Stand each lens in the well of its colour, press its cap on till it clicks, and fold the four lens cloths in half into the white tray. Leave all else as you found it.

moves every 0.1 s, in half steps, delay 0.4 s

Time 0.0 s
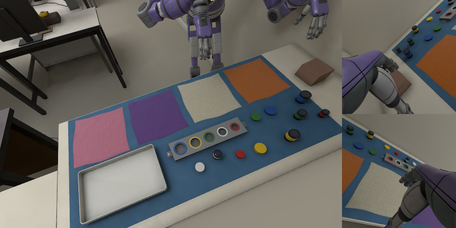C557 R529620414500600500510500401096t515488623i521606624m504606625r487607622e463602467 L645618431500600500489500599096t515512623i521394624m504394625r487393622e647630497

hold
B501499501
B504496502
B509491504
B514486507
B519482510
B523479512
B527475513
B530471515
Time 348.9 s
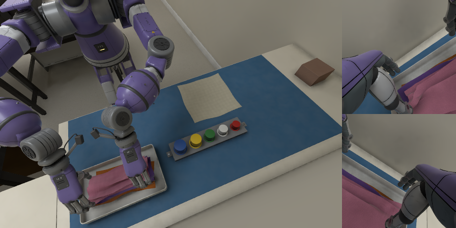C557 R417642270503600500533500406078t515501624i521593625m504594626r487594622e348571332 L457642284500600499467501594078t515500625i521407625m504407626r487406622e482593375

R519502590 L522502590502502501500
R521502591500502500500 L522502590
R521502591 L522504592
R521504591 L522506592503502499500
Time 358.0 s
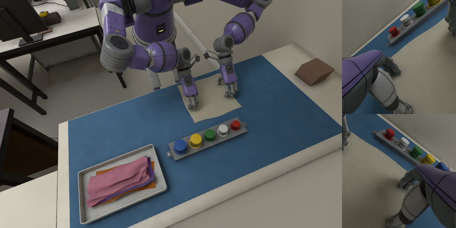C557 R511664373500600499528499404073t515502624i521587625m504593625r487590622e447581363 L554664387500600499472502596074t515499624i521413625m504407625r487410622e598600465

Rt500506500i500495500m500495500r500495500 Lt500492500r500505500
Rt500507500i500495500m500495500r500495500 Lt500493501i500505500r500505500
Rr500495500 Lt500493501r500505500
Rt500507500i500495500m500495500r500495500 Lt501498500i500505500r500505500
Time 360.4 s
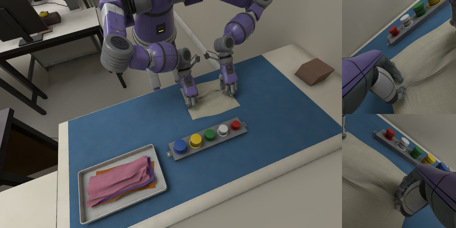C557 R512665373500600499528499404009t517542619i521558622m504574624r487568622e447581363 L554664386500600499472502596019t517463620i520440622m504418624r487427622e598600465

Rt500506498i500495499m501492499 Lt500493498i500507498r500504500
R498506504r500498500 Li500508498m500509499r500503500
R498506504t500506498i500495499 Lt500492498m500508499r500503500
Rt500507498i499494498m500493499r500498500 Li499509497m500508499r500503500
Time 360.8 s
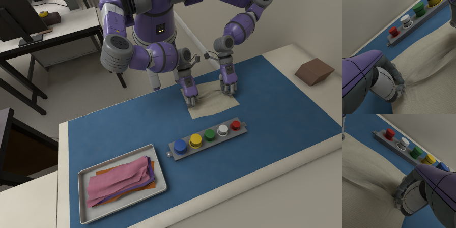C557 R512665373500600499528499404005t517543619i521557622m504571624r487564622e447581363 L554664386500600498472502596011t517459620i521444623m504423625r487433622e598600465

Ri499493498r500498500 Lt501491497i499509497m500508499r500503500
Lt501490496i499511496m500506499r500503500
Rt501507497i500492498m500494499r500498500 Lt501490496i499512496m500504499r500503500
Rt501508497i500491497r500498500 Lt501490496
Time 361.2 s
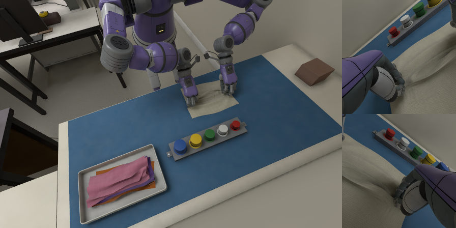C557 R512665373500600499528499404002t517545619i521556623m504567624r487561622e447581363 L554664386500600498472502596007t517459621i521445624m504428624r487439622e598600465

Ri500491497m500497500r500498500 Lt501489496i499513496
Ri500491497m500497500r500498500 Li500513495m500502500r500502500
Rt501506498i500491497r500498500 Lt501488496i500514495
Lm500502500r500503499
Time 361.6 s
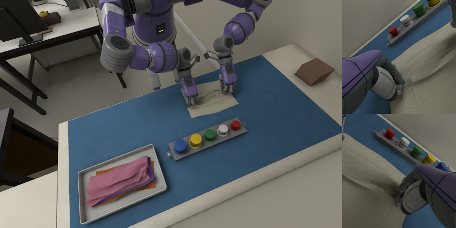C557 R512665373500600500528500404000t517546619i520556624m504561623r487559622e447582363 L553664386500600498472502596002t516458621i520445625m504437623r487442622e598600465

Rt501507498i499490497m500497499r500498500 Li499512496m500502500
Rt502508497 Lt501490496m500503500r500502500
Ri499489496r500498500 Li498513495r500502500
Rt502509497m500497500 Lt502489496i498514495
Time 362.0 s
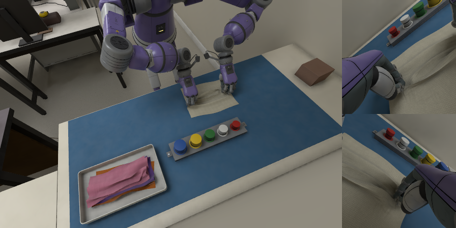C557 R511665373500600499528500404000t516548619i521555624m504559624r487556622e447582363 L554664386500600498472502596000t516454620i521448624m504438623r487444622e598600465

Lm500503499r500502500
Rt502509496m500497499r500499500 Lt503488495
Rt503510496i499488496m500497499r500498500 Lt503487495i499515494r500502500
Lm501503500
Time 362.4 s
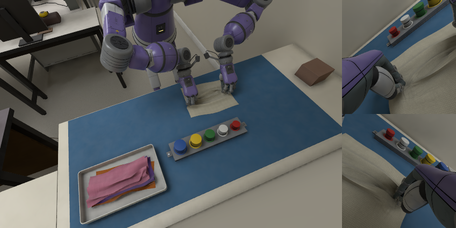C557 R512664373500600499528499404000t515548620i521554625m504558623r487554622e447581363 L554664387500600498472502596000t515454621i521448625m504440623r487446622e598600465

hold
Ri499487495m500497499 Lt502487494m500503499r500501500
Rt503511495 Lt502486494i495514494m500504499r500502500
Rm500497499
Rr500499500 Lt502486494
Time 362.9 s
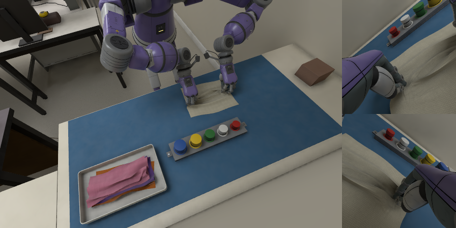C557 R512664373500600499528499404000t515548620i521554625m504557624r487552622e447581363 L554664387500600498471502596000t516454621i524450626m504441624r487449622e598600465

hold
Rm500496499 Lt503486494m500504498
R499506502 L504506502
R499502502 L504502502r501501500
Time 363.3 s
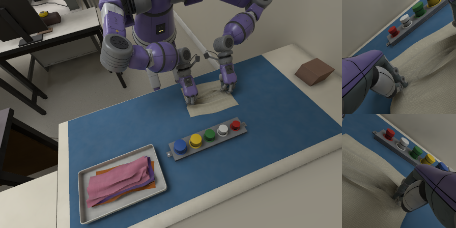C557 R512664373500600499528499404000t514548621i521554625m504556624r487552622e447581363 L553664387500600499472501596000t515453621i525454624m504442624r487450622e598600465

R499496502t503512495 L504496500
R499486502i499487495 L503486499
R500478500 L502480501m500504499r500501500
R500476500t503512495i499486495r500499500 L500476500
R500480500m500497499 L500478500
R500484500i499486494 L500482500
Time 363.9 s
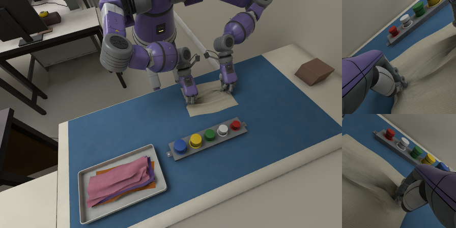C557 R511664373500600500528500404000t514548621i521554625m504555624r487551622e447581363 L554664387500600499472501596000t515451621i525455624m504443623r488451622e598600465

R500490500t504512495r500499500 L500490500
R500494500t504513494i498486494 L500496500
hold
hold
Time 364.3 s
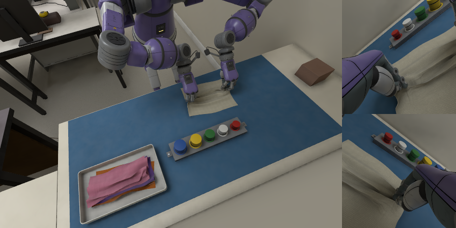C557 R511659373500600500528500404000t513549621i521553626m504554624r487550622e446578363 L554659387500600499471501596000t514449620i525456624m504444623r488452622e598598466

L500500500
hold
hold
R500506500 L500506500
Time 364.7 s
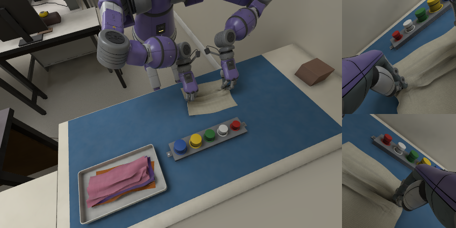C557 R511658373500600500528500404000t513549621i521552626m504554624r487549622e446577363 L554658387500600499472501596000t514449620i525456624m504444623r488452622e598597466

R500512500 L500510500
R500518500 L500518500
R500520500 L500520500
R500518500 L500520500498500499500
R500514500 L500514500
hold
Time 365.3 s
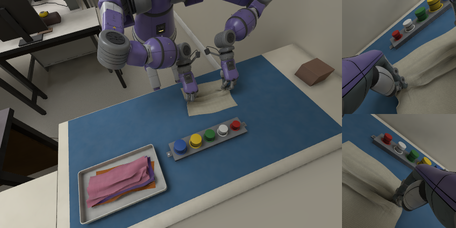C557 R511659373500600500528500404000t513549621i521552626m504554624r487549622e446578363 L554659387500600499472501596000t514449620i525456624m504444623r488452622e598598466

Rm501497498
hold
hold
R500502500m500497499 L500502500
